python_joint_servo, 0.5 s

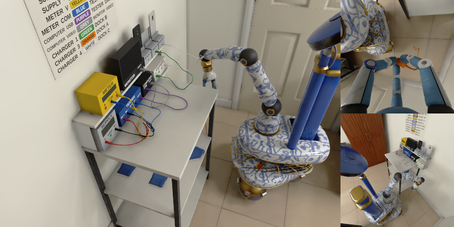R joints 14 26 -25 93 13 84 3, 398 -199 617, -24 24 -94, 65 -68 -34, 12, tips 0 -11 144, 15 7 146, -13 5 146. Torso joints 115. Base. Camera 467 1266 1749, 11 -73 -67, -99 -11 -4
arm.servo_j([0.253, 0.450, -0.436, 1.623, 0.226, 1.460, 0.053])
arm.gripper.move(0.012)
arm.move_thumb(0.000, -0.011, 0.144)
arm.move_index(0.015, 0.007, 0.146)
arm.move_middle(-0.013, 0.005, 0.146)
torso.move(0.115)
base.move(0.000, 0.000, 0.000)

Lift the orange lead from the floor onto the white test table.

arm.gripper.move(0.000)
arm.move_thumb(0.000, -0.010, 0.144)
arm.move_index(0.008, 0.004, 0.143)
arm.move_middle(-0.006, 0.004, 0.143)
